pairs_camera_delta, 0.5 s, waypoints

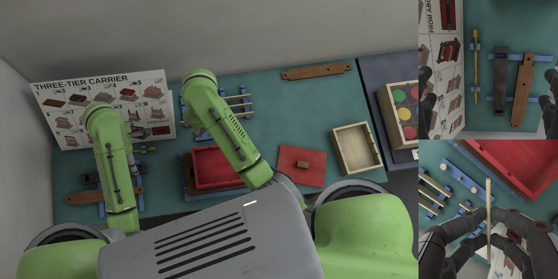R -23 -48 1094, -1 26 97, -66 72 -20, 0, tips 19 -7 146, 18 9 146, -18 8 146, -18 -8 146. L -241 28 1095, 1 26 96, 15 95 -26, 126, tips 18 74 147, 18 -74 147, -18 -74 147, -18 74 147. Base. Camera 1235, -1 -26 -96

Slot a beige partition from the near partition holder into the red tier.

R: position x=+27 y=+95 z=-24 rotation rx=-0.9 ry=+8.4 rz=+33.1 thumb thumb_x=+0 thumb_y=+10 thumb_z=-4 index index_x=+0 index_y=-14 index_z=-6 middle middle_x=+0 middle_y=-14 middle_z=-7 ring ring_x=+0 ring_y=+14 ring_z=-7 | L: position x=+0 y=+0 z=+0 rotation rx=+0.0 ry=-0.1 rz=+0.0 index index_x=+0 index_y=+0 index_z=+0 middle middle_x=+0 middle_y=+0 middle_z=+0
